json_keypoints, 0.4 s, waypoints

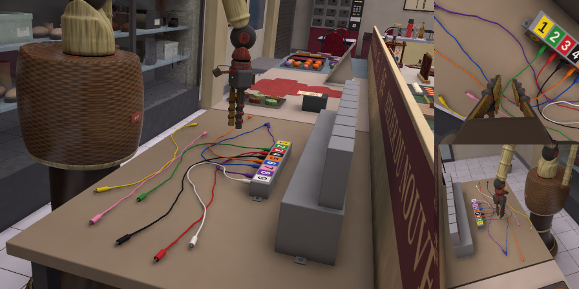R 495 166 93, 1 0 -100, 59 -81 1, 26. Base. Camera 838 -1136 486, -28 90 -34, 94 32 7
{"arm": {"points": [493.3, 165.4, 213.0, 481.3, 184.0, 92.9, 508.2, 147.2, 93.2]}, "base": [0.0, 0.0, 0.000]}

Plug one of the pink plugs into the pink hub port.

{"arm": {"points": [408.7, 199.4, 213.0, 388.3, 209.0, 93.0, 430.1, 190.8, 93.1]}, "base": [-0.1, 0.0, 0.000]}
